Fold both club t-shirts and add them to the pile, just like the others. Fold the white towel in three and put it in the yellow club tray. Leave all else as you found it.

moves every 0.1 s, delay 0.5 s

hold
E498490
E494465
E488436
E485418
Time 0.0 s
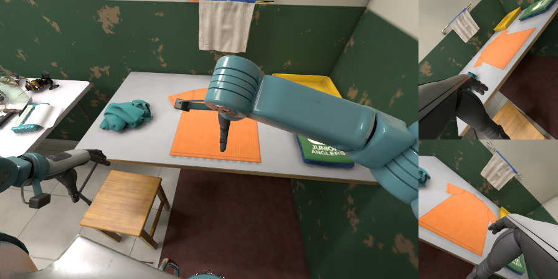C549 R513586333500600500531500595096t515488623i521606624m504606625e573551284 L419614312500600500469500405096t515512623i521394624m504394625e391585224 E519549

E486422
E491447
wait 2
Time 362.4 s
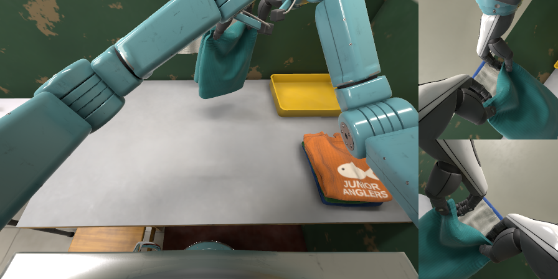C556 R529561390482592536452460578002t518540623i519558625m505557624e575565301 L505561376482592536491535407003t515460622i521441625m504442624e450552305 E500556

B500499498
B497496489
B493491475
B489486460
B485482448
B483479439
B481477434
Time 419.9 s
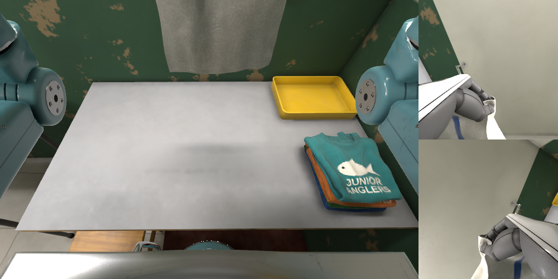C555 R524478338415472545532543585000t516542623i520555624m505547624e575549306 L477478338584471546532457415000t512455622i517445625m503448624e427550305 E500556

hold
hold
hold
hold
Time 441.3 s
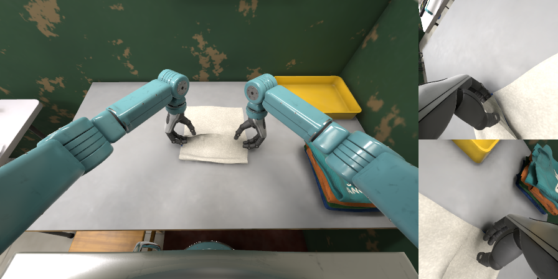C555 R530640344444583495580553472028t515526624i522568625m504568625e575580292 L481639349556582495580447528027t515474624i521432625m504432625e438575296 E500556

R500500502500499499500 L500500502501500501500
R500500504501498498500 L501500504502501502500
R499500507504498497500 L501500507504502504500
R499500510505497495500 L501500510505503505500
R498500511506497494500 L501500512506504506500
R498500511506496494500 L502500512506504506500
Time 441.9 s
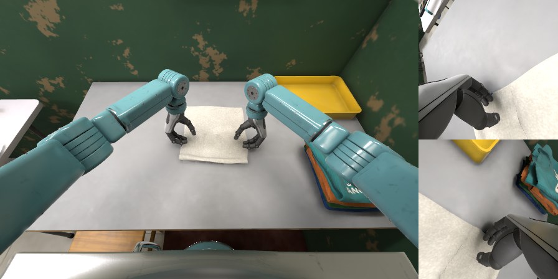C555 R530640344444583495580553472028t515526624i522568625m504568625e575580292 L481639349556582495580447528027t515475624i521432625m504432625e438575296 E500556

R499501511506496494500 L502501511506504505500
R499501511506495495500 L502501511506505505500
R498502510506494495500 L501502511505505506500
R498502510505494495500 L502501511505506505500
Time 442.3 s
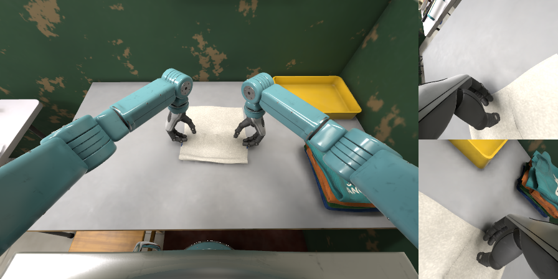C555 R530640347448585497584550478028t515526624i522568625m504568625e573579294 L481640351552585498583450523027t515474624i521432625m504432625e440574297 E500556

R499501511506495495500 L501501511506506505500
R498500511507495495500 L501500511507505504500
R499500510507495496500 L501500511507505504500
R499499511507495497500 L502499511507505503500e502496502
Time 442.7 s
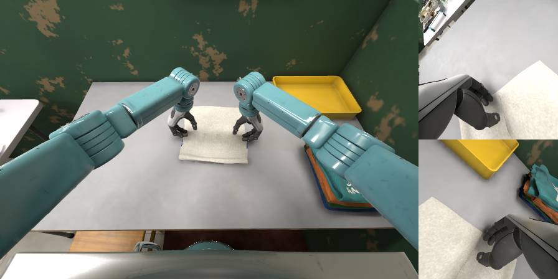C555 R530640352455589502589545487028t515526624i522568625m504568625e570577295 L481640357545589502589455513027t515474624i521432625m504432625e445572298 E500556

R500499511507495497500 L501499510507505503500e500496502
R500499510506495497500 L499499510507504503500
R500499508505497498500 L500499507505503502500
R500500505504498499500 L501500505504502502500
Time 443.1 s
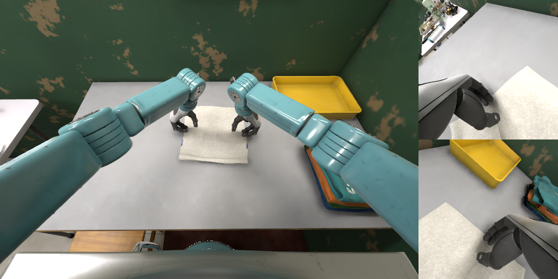C555 R529641356462592506592538498028t515526624i522568625m504568625e567576296 L482641361538592506592461502027t515474624i521432625m504432625e449570299 E500556

R500500503502499499500
hold
L499500500
hold
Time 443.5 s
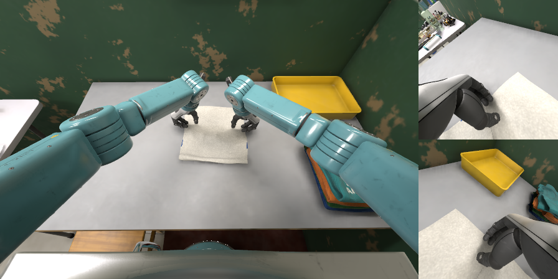C555 R529641361465593512594534509028t515526624i522568625m504568625e566576296 L482641366535593513594466492027t515474624i521432625m504432625e450569299 E500556

L500499500500501500500
R500498500501499500500 L500498500500502500500
R501497501502497499500 L499497501501503501500
R502494503503494498500 L499494502503506502500
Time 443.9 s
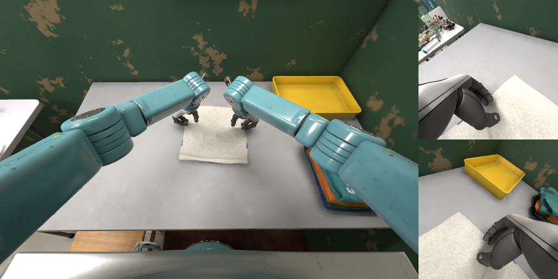C555 R529641363466593515594532512028t515526624i522568625m504568625e566576297 L482640368533593516594468489027t515474624i521432625m504432625e450569299 E500556

R501491504504491497500 L499491503504509502500
R501489505505489497500 L498490504505510503500
R501489506505488497500t500499500e512494502 L499489505505511503500i500499500m500499500
R503489506505488496500e512493503 L500489505505512503500
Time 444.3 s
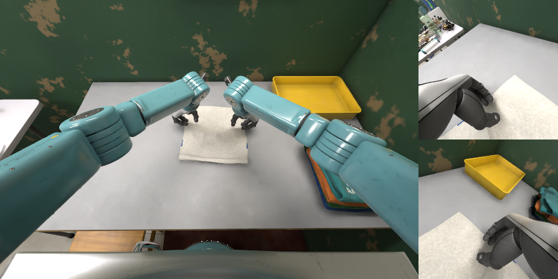C556 R529640363466593515594532513028t515526624i522568625m504568625e566576296 L482640368533593515594468488027t515474624i521432625m504432625e449569299 E500556

R502489506505488496500 L499489505505512504500
R501489506506488496500 L498490505505512504500
R501490506506488497500 L499490505506512503500t500501500
R501491506504488497500 L499490505505513503500
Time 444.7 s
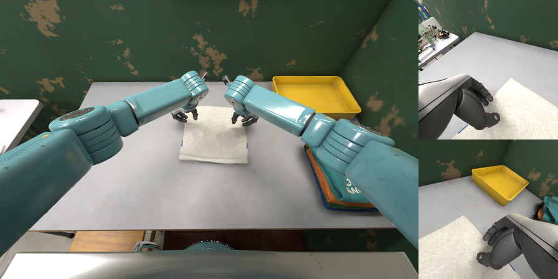C555 R530637365468593517593527526028t515526624i522568625m504568625e570575296 L481637369532593517593473475027t515474624i521432625m504432625e444569300 E500556

R501491507503488497500 L499490506504513503500
R501490507503487497500 L499491507502513503500
R501490507502487496500 L500492506501513504500
R502491507502487496500 L500491506502513504500e492491503
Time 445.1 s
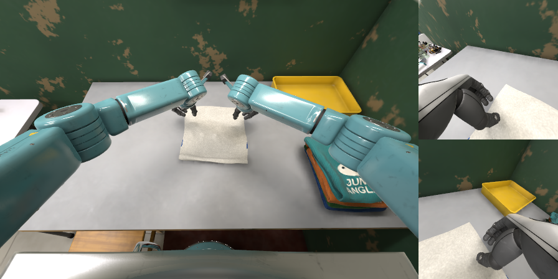C555 R530632367470594519588519544028t515525624i522568625m504568625e575572297 L481632371530594518588480457028t515475624i521431625m504431625e439568300 E500556

R500492507502487497500 L500491506502513503500
R500491508501487497500 L499491506501513503500
R500491508501487497500 L500491507501513503500
R500492507502487497500e506490503 L500492507502513503500
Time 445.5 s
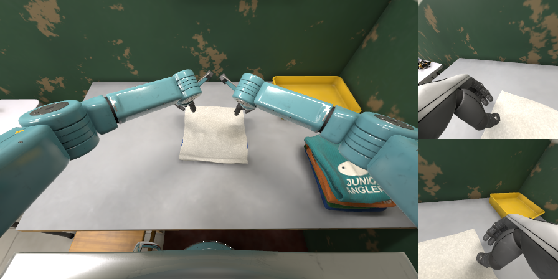C556 R531628370471594518579512561029t515525624i522568625m504568625e579571297 L480628374529594518579487440029t515475624i521431625m504431625e434567301 E500556

R500492507502487496500 L500493506502513503500
R500493507501488496500 L500493506502512503500
R500495507501489497500 L500494506501511503500
R500496505501492499500 L500496504501508502500
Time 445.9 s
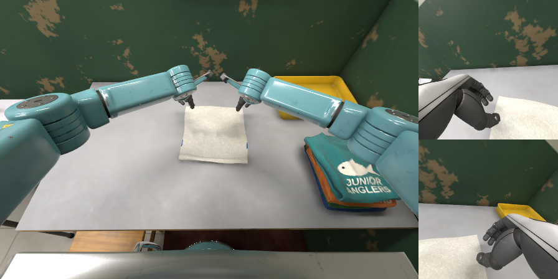C555 R531624373473595515566507575029t515525624i522568625m504568625e582568298 L480624376527595515566493425029t515475624i521431625m504431625e430563302 E500556

R500497503501495499500 L500498503501505501500
L500499501
hold
hold
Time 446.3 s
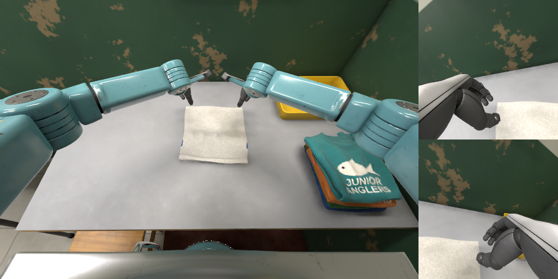C555 R531621376476596512551502586029t515525624i522568625m504568625e584564299 L480621379525596512551498414029t515475624i521431625m504431625e428561302 E500556

R500501500 L500501500
R499506500e498520496 L500506500e501518497
R499515500499500500500e494543491 L501515500499500500500e503541493
R500524500e492555490 L500524500e506555491
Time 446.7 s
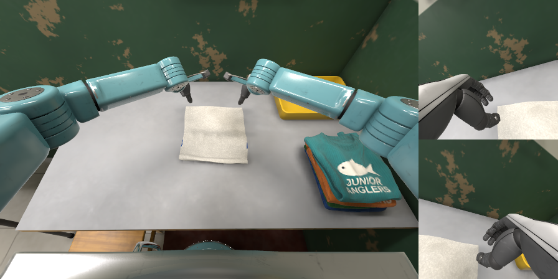C555 R531619378477597511543500590029t515525624i522568625m504568625e584563299 L480620380523597511543500410029t515475624i521431625m504431625e427560302 E500556

R501527501e490555489 L499527501e508556490
R500526500e488552489 L500526500e510553490
R501521499e487548490 L500521500e511548490
R500514500501500500500e487543492 L500514500e512544492
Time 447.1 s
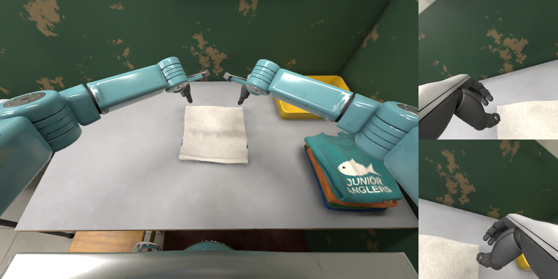C555 R531620377477597511543500590029t515525624i522568625m504568625e584564298 L480620380524597511543500410029t515475624i521431625m504431625e427561301 E500556

R500505500e486530492 L500505500e513531492
Re490514495 L500500500e509514494
hold
hold
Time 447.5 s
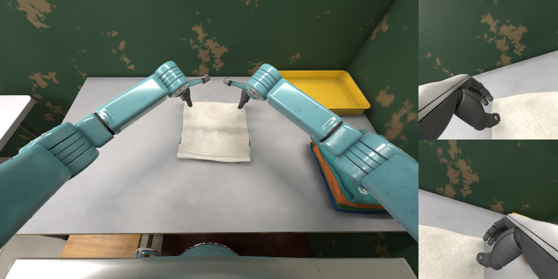C555 R531621373477597510543501590029t515525624i522568625m504568625e578582289 L480621376524597510543499410029t515475624i521431625m504431625e432579292 E500556

hold
R500503503500500499500 L500503502500500501500
R500504505500499498500 L501504505500501502500
R499506508499499497500 L501505507500501503500
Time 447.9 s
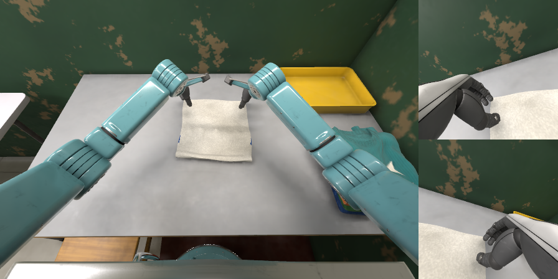C555 R531619372476597511543500590029t515525624i522568625m504568625e575587285 L480619374524597510543499410029t515475624i521431625m504431625e435584289 E500556

R499507509499499497500 L501507508500501503500
R499507509499499497500 L501508509500501503500
R499507509500499497500 L502507510500501503500
R499508510500499497500 L502507509499502503500
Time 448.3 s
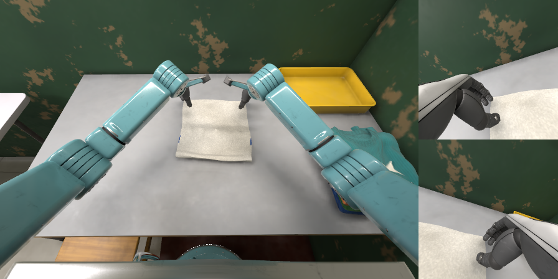C555 R531620373477597511543499590029t515525624i522568625m504568625e574587286 L480620375523597510543499410029t515475624i521431625m504431625e436584289 E500556

R498508510499498497500 L501507509499502504500
R499506508499498497500 L501506508500501503500
R500505506 L501505506500500502500
R500502503500500499500
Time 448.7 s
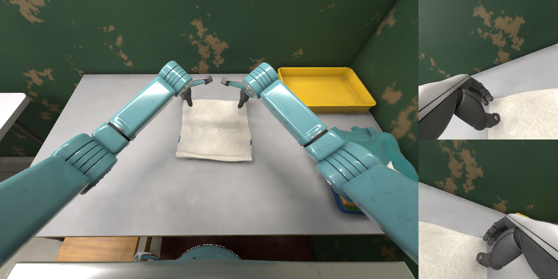C555 R531622376482598509541499591029t515525624i522568625m504568625e571584288 L480623379519598510542501409029t515475624i521431625m504431625e439581291 E500556

hold
R500500500
hold
hold
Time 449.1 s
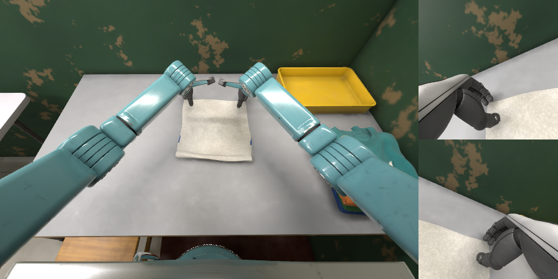C556 R531626380486599508539498592029t515525624i522568625m504568625e567582291 L481626382514599508540502408029t515475624i521431625m504431625e443578293 E500556

Re506495503
Re511490506
R500500500e512487507
Re511487507
Re509486507
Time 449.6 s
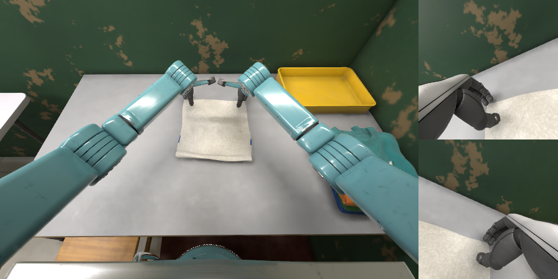C555 R531626381486599508539498592029t515525624i522568625m504568625e566581291 L481626383514599508540502408029t515475624i521431625m504431625e444577294 E500556

hold
hold
hold
R500502500501500500500 L500501500
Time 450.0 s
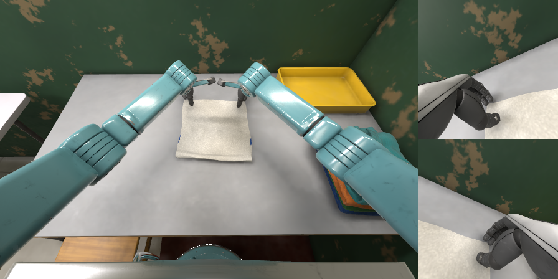C555 R531626381486599508539498592029t515525624i522568625m504568625e571576294 L481626383514599508540502408029t515475624i521431625m504431625e444577294 E500556

R499505499 L501504499501500501500
R498508499502500499500 L502506499502500501500
R498508499503500499500 L502506499503500501500
R498507499502501499500 L502505499503500501500
R499507499m500501500 L501504500
